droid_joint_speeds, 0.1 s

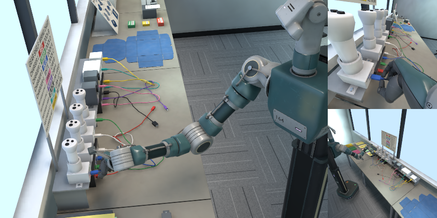R joints 35 17 -5 71 -30 -100 123, 611 -428 127, 42 -29 -86, -57 -82 0, 1, tips 17 36 107, 18 59 108, 6 43 74, -10 40 66, -21 39 59. Torso joints 733. Base. Camera 995 636 1168, -45 -69 -57, -82 57 -5

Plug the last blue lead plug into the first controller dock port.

[-0.02, 0.02, 0.00, 0.02, 0.03, 0.05, -0.05, 1.00, 0.005, 0.015, 0.000, 0.005, -0.022, 0.000, 0.000, 0.000, 0.000, 0.000, 0.000, 0.000, 0.000, 0.000, 0.000, 0.000, 0.000, 0.000, 0.00]
